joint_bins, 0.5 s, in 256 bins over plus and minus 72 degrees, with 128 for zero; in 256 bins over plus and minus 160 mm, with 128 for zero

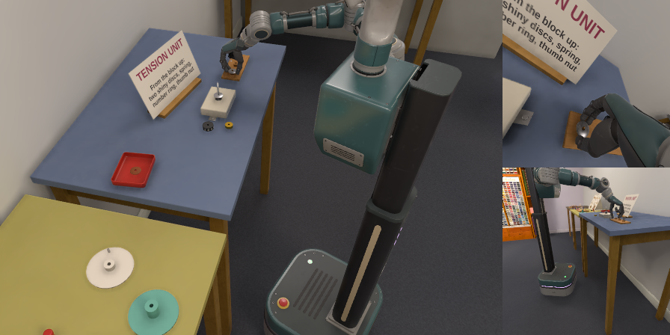R joints 77 60 -88 94 59 -51 41, 619 -269 909, 0 0 -100, 100 6 0, 27, tips 15 25 125, 24 67 125, 6 67 126, -9 40 66, -21 39 60. Torso joints 697. Base. Camera -176 835 1798, 37 -59 -72, -84 -55 1

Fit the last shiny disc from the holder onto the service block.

132 129 131 130 132 122 125 26 129 132 127 128 126 127 128 126 127 128 128 124 128 128 124 128 128 128 128
